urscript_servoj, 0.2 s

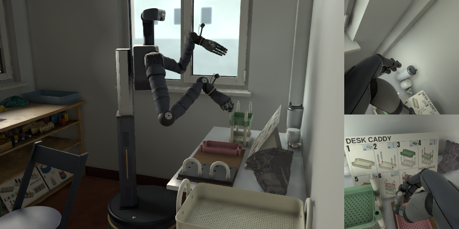R joints 7 29 -11 131 0 -94 89, 501 -273 253, 45 29 -85, 53 -84 0, 12, tips 15 35 124, 22 62 124, 4 60 122, -10 40 66, -22 39 60. L joints 63 39 -25 125 54 -87 121, 539 116 584, 38 -86 -33, -84 -47 25, 96, tips 15 12 123, 21 -106 124, 4 -106 125, -13 -107 122, -28 -104 102. Torso joints 765. Base. Camera -29 -2039 690, 11 96 -25, 99 -11 0
servoj([0.1190, 0.5118, -0.2004, 2.2916, 0.0022, -1.6353, 1.5525]) # right
rq_move(224) # right
set_thumb([0.015, 0.035, 0.124]) # right
set_index([0.022, 0.062, 0.124]) # right
set_middle([0.004, 0.060, 0.122]) # right
set_ring([-0.010, 0.040, 0.066]) # right
set_little([-0.022, 0.039, 0.060]) # right
servoj([1.0961, 0.6861, -0.4397, 2.1884, 0.9398, -1.5186, 2.1110]) # left
rq_move(0) # left
set_thumb([0.015, 0.012, 0.123]) # left
set_index([0.021, -0.106, 0.124]) # left
set_middle([0.004, -0.106, 0.125]) # left
set_ring([-0.013, -0.107, 0.122]) # left
set_little([-0.028, -0.104, 0.102]) # left
set_torso([0.765])
set_base([0.000, 0.000, 0.0000])

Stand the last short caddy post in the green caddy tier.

servoj([0.2289, 0.4715, -0.2636, 2.2193, 0.0379, -1.6161, 1.4950]) # right
rq_move(255) # right
set_thumb([0.015, 0.042, 0.122]) # right
set_index([0.022, 0.059, 0.123]) # right
set_middle([0.004, 0.056, 0.120]) # right
set_little([-0.021, 0.039, 0.060]) # right
servoj([1.0974, 0.6855, -0.4401, 2.1888, 0.9400, -1.5194, 2.1116]) # left
set_base([0.000, 0.000, -0.0002])
